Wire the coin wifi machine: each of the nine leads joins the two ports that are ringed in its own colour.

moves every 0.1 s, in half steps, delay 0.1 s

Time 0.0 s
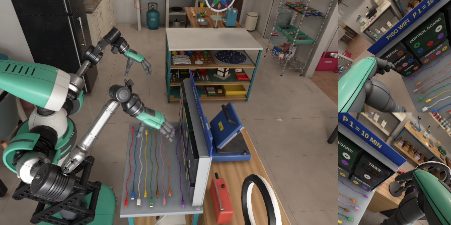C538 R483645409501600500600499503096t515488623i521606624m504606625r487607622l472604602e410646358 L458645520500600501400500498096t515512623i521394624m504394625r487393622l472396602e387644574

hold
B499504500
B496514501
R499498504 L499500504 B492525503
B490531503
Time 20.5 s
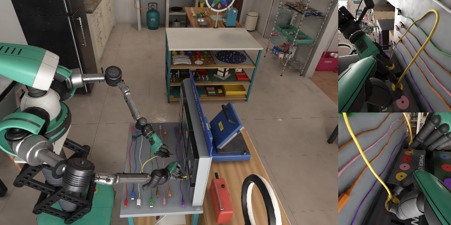C538 R516745435576565505494499600002t516536624i516559626m507545562r490543556l478542551e417668381 L496740466577564503496500600002t515465624i516441626m506455563r490457556l478458550e419666550

Rt501514495i503485495
Rt501516495i503483494
Rt501518494i503482493
R505498497t501526489i504473488m500500501
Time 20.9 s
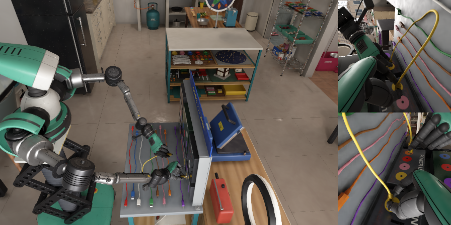C538 R516744436576565505494499600001t516536624i516559626m507545562r490543556l478542551e417668381 L496740466577564503496500600002t515465624i516441626m506455563r490457556l478458550e419666550

R508498496t502530486i505469485
R510498495t503531485i506469484
R513498494
R515498494i506468484
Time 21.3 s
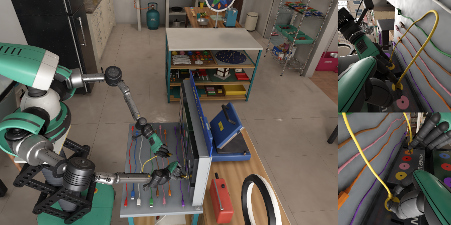C538 R516744435576565505494499600000t516537624i516559626m507545563r490543556l478542551e417668382 L496740466577564503496500600002t515465624i516441626m506455563r490457556l478458550e419666550

R517498493
R520500492
R518500489
R516500490t502529486m500500499
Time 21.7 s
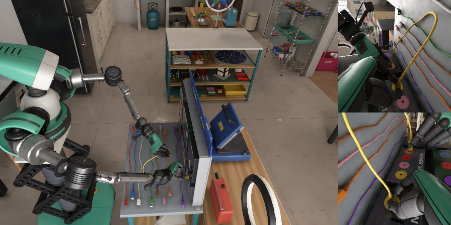C538 R518744435576565506493499600000t517537624i516559626m507545563r490543556l478542551e418669383 L496740466577564503496500600002t515465624i516441626m506455563r490457556l478458550e419666550

R518500491499502497500
R517500493
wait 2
R508500496500500500500t500526488i505471486
R501502498t500519493i504479492
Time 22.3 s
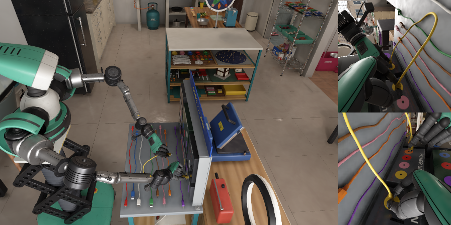C538 R518744435576565506493499600000t517537624i516559626m507545562r490543556l478542551e418669383 L496740466577564503496500600002t515465624i516441626m506455563r490457556l478458550e419666550

R498502499500500500500t500507498i501492498
Rt501500500i499500500
Rt500499500i498501500
Rt500499499i499501499
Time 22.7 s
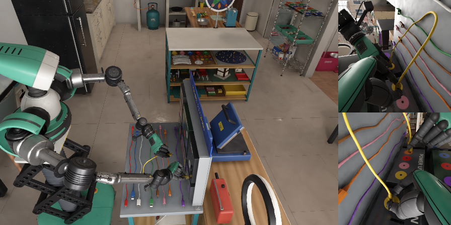C538 R517744435576565506493499600003t516535624i516561627m507545562r490543556l478542551e418669382 L496740466577564503496500600002t515465624i516441626m506455563r490457556l478458550e419666550

Rt500498499i499502499
Rt500495500i499505499m500500502r500499501l500499501
Rt499490500i499509499m500497504r500499502l500500503
Rt499492501i500506500m500500505r500498506l501498505
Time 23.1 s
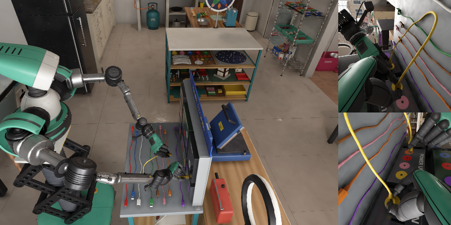C538 R517745435576565506493499600008t516532624i515565625m507545563r490543556l478541552e418669383 L496741466577564503496500600002t515465624i516441626m506455563r490457556l478458550e419666550

Ri500502500m500498506r500499504l501499503 Lt502490497
Rm499500506r500499506l501498505
R498498499m499500506r500499505
R496496499r500498503 L498496499
